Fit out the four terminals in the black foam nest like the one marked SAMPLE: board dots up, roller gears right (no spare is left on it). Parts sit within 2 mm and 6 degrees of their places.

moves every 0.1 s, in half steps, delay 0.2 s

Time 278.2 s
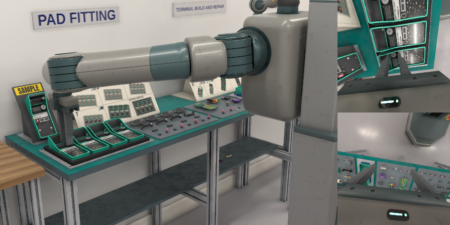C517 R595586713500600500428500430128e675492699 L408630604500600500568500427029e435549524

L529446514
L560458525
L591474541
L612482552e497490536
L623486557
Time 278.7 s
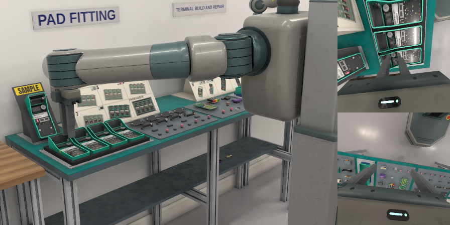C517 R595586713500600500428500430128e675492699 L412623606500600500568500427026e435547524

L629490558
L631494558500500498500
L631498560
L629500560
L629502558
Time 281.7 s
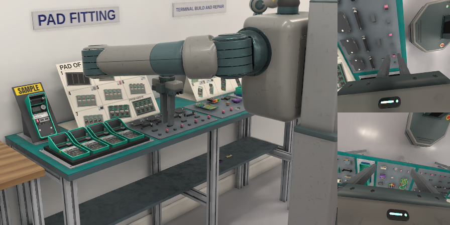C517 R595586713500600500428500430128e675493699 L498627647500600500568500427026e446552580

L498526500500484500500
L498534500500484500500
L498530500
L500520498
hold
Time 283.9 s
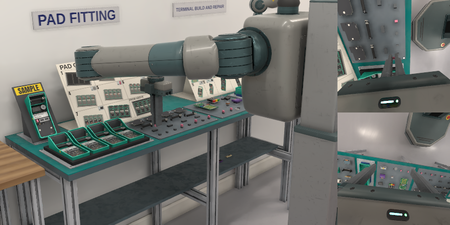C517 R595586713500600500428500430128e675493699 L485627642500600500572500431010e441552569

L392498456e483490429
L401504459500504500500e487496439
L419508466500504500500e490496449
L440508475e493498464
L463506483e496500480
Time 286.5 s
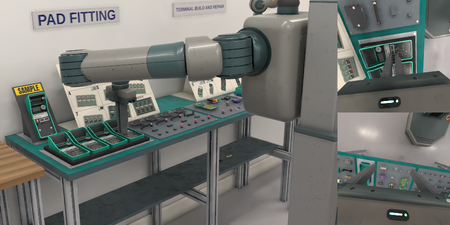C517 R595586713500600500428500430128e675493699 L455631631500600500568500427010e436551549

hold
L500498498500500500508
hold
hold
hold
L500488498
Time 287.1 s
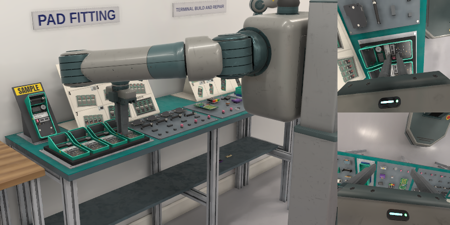C517 R595586713500600500428500430128e675493699 L455631631500600500568500427018e436552549

L502470498
L517460507
L544464521
L575474536500498500500
L602482548
L617486557
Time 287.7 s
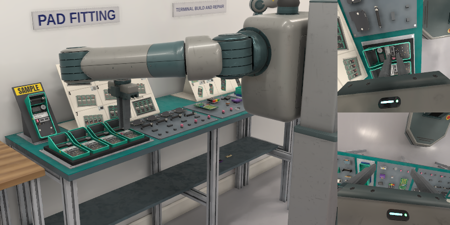C517 R595586713500600500428500430128e675493699 L459626633500600500568500427018e436549550

L623488561500498500500e528496602
L625494563
L625498561
L627504560502498500500
L627508560
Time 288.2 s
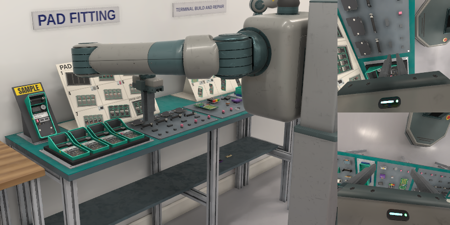C517 R595586713500600500428500430128e675493699 L482624645500600499569500428018e441549568

L621512559502498498500
L610514554
L590514543500498498500
L566510529
L541506517
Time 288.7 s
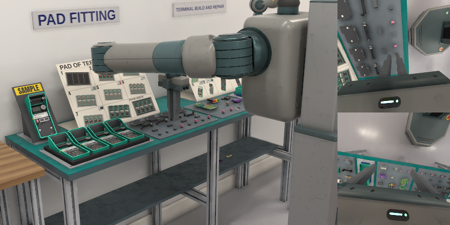C517 R595586713500600500428500430128e675493699 L506626657500600500570500428018e451552590

L521502508
L508500501502500500500
L502500500
hold
hold
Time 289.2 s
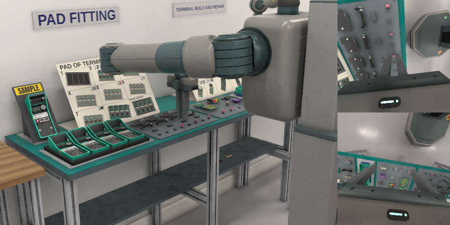C517 R595586713500600500428500430128e675493699 L513627660500600500570500429018e456554597

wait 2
L500512500500502500500
L500526500
L500534500
L500530500
L500518500
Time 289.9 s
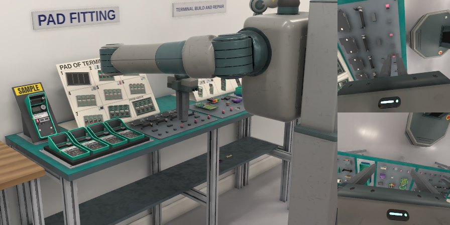C517 R595586713500600500428500430128e675493699 L513629661500600500570500428018e457555597

hold
L502502498
hold
hold
hold
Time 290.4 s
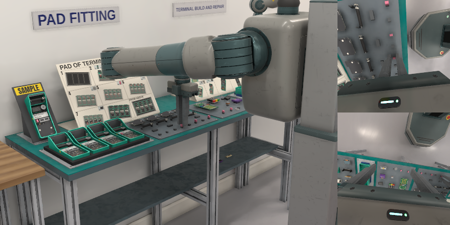C517 R595586713500600500428500430128e675493699 L513633661500600500570500428018e457557597

L500498498500500500491
hold
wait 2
L500490498
L500478498500500500497
L487468489500500500506
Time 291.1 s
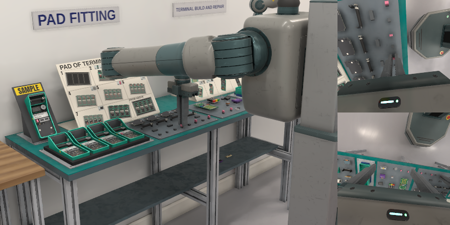C517 R595586713500600500428500430128e675493699 L513633661500600500570500428010e457557597

L462466475
L433468457
L407472441
L392474432500502500500e438474400
L386476428e442474396
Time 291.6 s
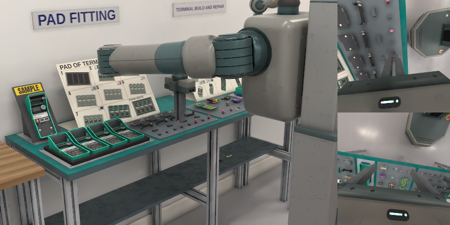C517 R595586713500600500428500430128e675493699 L509628658500600500570500428009e454554593

L384478429e445476390
L384482427e454480393
L382486427
L382490427
L384494427500502500500
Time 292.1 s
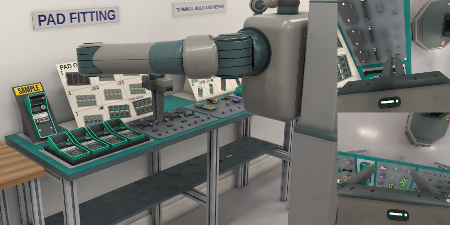C517 R595586713500600500428500430128e675493699 L486624645500600500569500428009e442549572

L384500427
L384504427
L382510427
L388512430
L399514436
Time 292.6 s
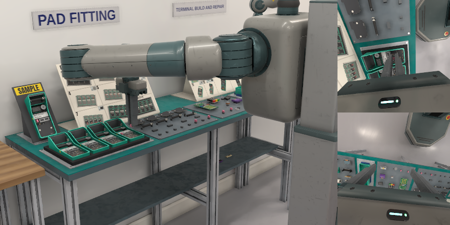C517 R595586713500600500428500430128e676493699 L463623631501600500568500427009e436548550

L418512448e498500442
L439510461e499498460
L460506475e500498476
Le499498492
hold
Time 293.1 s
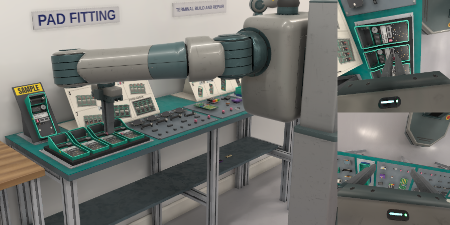C517 R595586713500600500428500430128e675493699 L443626619501600500568500427009e435548534

hold
hold
hold
hold
hold
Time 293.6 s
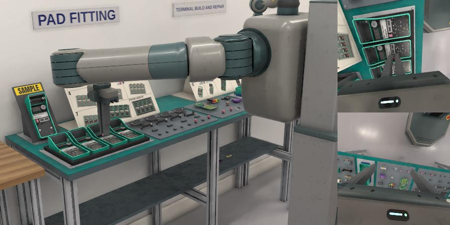C517 R595586713500600500428500430128e675493699 L440627617500600500568500427009e435548533

hold
L502500500
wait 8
Re492490507 L502506500
L504512500500502502500
L504520500
L504522498
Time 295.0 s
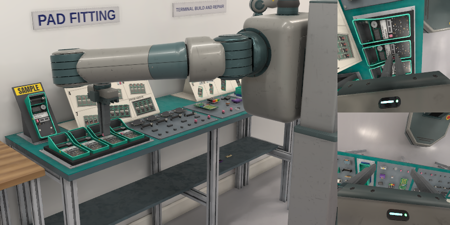C517 R595586713500600500428500430128e675493699 L441627618500600500568500427009e435548533

L502518498
L500512498
L500506498
hold
L502502500
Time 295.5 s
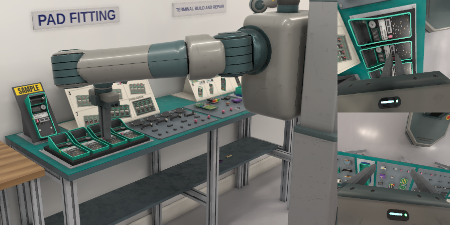C517 R595586713500600500428500430128e675492700 L441631618499600500568500426009e435549534

hold
hold
L502500500502500498500
hold
hold
L502500498
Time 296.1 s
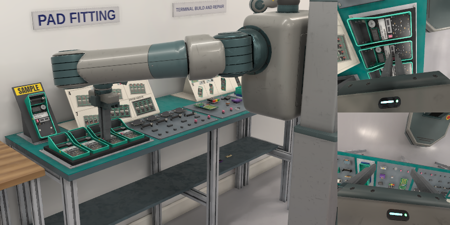C517 R595586713500600500428500430128e675492700 L441631618500600500568500427009e435549534

hold
hold
L502500498500500500510
L502500500500500500508
hold
hold
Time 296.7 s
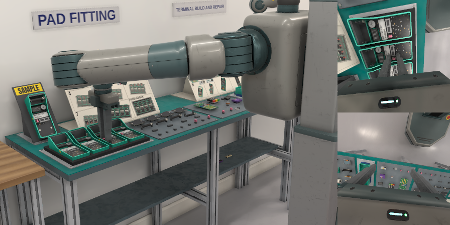C517 R595586713500600500428500430128e675492700 L441631618500600500568500426019e435549534

L500488498
L500470498
L513458507
L538462523
L567472541
L590480555
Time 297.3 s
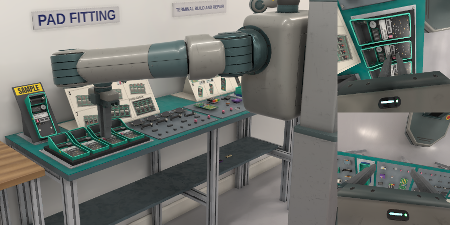C517 R595586713500600500428500430128e675492700 L441628618500600500568500427017e435548534

L603484566
L610486570e512498599
L612488570e516494605
L614490570
L614490570
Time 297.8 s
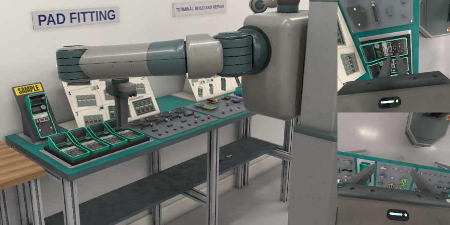C517 R595586713500600500428500430128e675492700 L458624629500600500568500427017e436547547

L614494570
L612496570
L612500572
L612502572
L612504570
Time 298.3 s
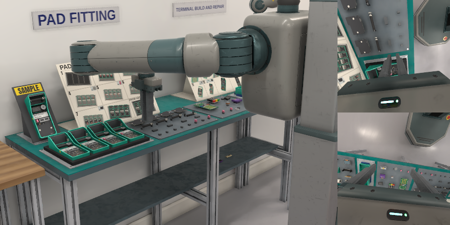C517 R595586713500600500428500430128e675492700 L480623643500600500568500427017e441547569

L612504570
L612506570
L612510570
L612512570e576510600
L605514566
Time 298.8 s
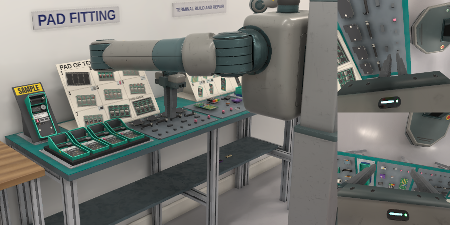C517 R595586713500600500428500430128e675492700 L503624658500600500568500427017e452550591

L597514559
L578512548
L559510534
L538506521
hold
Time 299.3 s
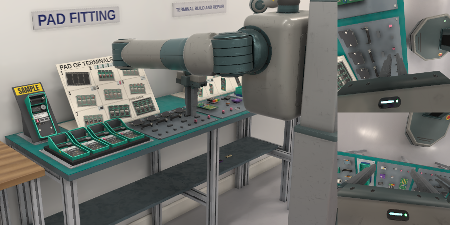C517 R595586713500600500428500430128e675492700 L524627671500600499568500427017e466552609

hold
hold
hold
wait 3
L500498498
hold
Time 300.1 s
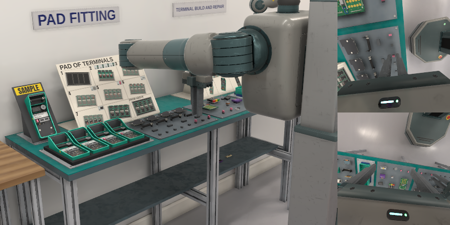C517 R595586713500600500428500430128e675492700 L528628674500600500568500427017e470553612

L498498498
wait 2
L500512498500504500500
L500524498500508500500
L500532498
L500530498
L500520498
hold
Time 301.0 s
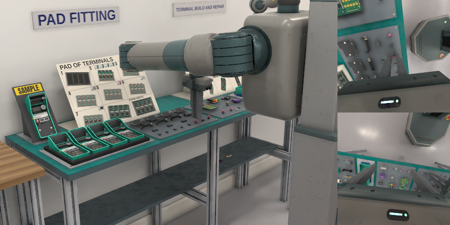C517 R595586713500600500428500430128e675492700 L528631674500600500565500424017e470554612

hold
hold
L500498498500500500491
hold
L500496498
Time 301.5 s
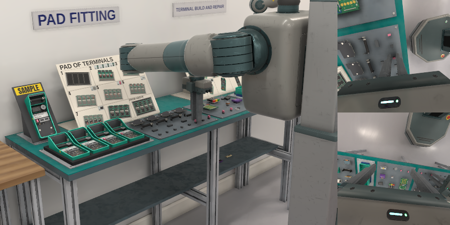C517 R595586713500600500428500430128e675492700 L528633674500600500565500424013e471556612

L500484498
L496472494502500500497
L474466480502500500506
L447470460
L415474440
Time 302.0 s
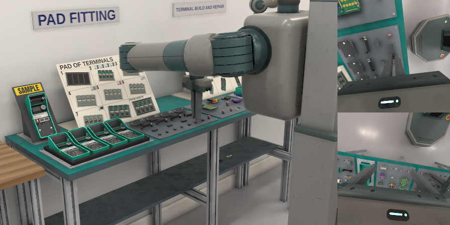C517 R595586713500600500428500430128e675492700 L528631674500600500565500424009e471555612

L398478426
L387478418498498500500
L383480415
L383480415498498500500
L383482415
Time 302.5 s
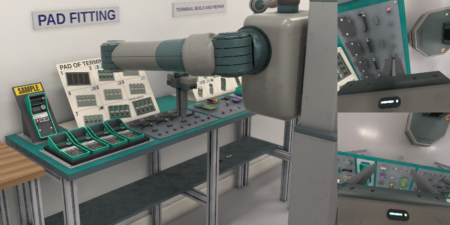C517 R595586713500600500428500430128e675492700 L510626662500600501566501424009e457552598

L381484415
L381488415
L381490415500498500500e453482383
L381490415
L381492415
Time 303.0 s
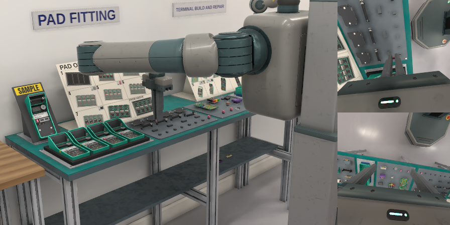C517 R595586713500600500428500430128e675492700 L486623645500600501566500425009e443549575

L383496415498498500500
L383500415
L381502415
L381504415
L381506415500498502500
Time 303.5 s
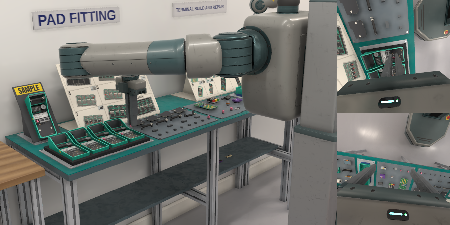C517 R595586713500600500428500430128e675492700 L462623629501600500567500426009e436546550

L381510415e498498402
L383512417e501496412
L392512422
L406514431
L428508447
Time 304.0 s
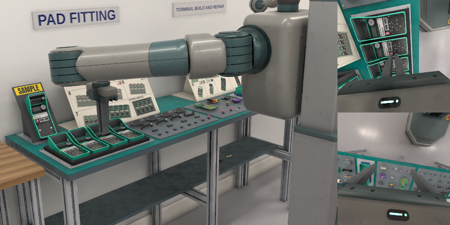C517 R595586713500600500428500430128e675492700 L438625612500600500568500426009e435546529

L449508464
L472504480
L487502489500498500500
hold
L500498498
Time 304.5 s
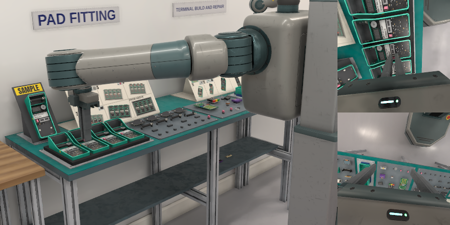C517 R595586713500600500428500430128e675492700 L426627604500600500568500426009e435547520

hold
hold
hold
hold
L504498500
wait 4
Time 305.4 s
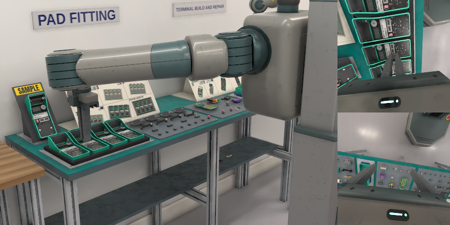C517 R595586713500600500428500430128e675492700 L426627603500600500568500427009e435547519

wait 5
L502506500
L504514502
L504520502
L502522502
L500518500500500502500
L500512498
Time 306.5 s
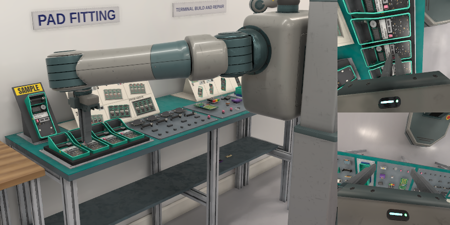C517 R595586713500600500428500430128e675492700 L426629604501600500568500427009e435547520

L502506498
hold
hold
hold
L502500500500500498510
